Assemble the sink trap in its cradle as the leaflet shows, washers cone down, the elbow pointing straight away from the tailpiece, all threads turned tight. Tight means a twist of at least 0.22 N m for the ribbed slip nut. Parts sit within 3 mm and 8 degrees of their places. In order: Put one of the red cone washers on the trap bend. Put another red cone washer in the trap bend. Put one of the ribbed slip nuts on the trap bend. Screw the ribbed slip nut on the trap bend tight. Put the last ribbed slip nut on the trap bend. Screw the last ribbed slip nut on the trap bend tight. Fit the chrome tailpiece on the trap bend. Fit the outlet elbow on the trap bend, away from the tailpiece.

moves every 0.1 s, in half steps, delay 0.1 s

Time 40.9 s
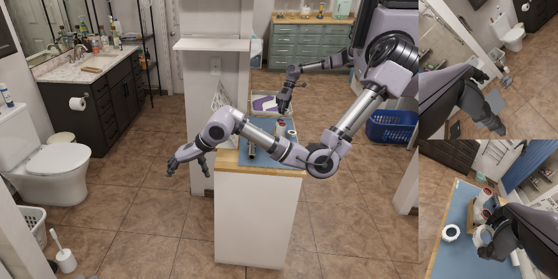C533 R613691628500600500441500419045t515517624i523578625m505576625r488543556l472540551e688606615 L484646429500600500596500472096t515512623i526395624m505394625r484394622l460398603e581625418

B491507516
B483514530
B476519541
B476519539
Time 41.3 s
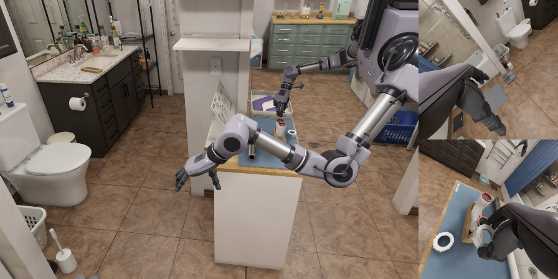C533 R607690617500600500449500414045t515517624i523578625m505576625r488543556l472540551e682606609 L496645407500600500598500481096t515512623i526395624m505394625r484394622l460398603e595625402

B485513526
hold
hold
hold
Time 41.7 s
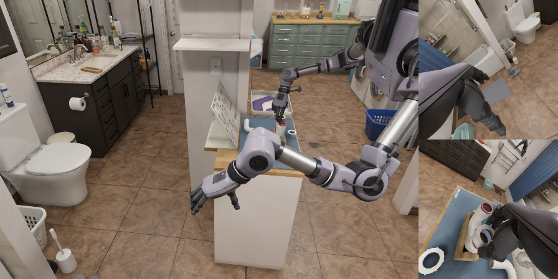C533 R604690610500600500453500412045t515517624i523578625m505576625r488543556l472540551e679606605 L503645395500600500599500486096t515512623i526395624m505394625r484394622l460398603e603625395

hold
hold
Rt501520496
hold
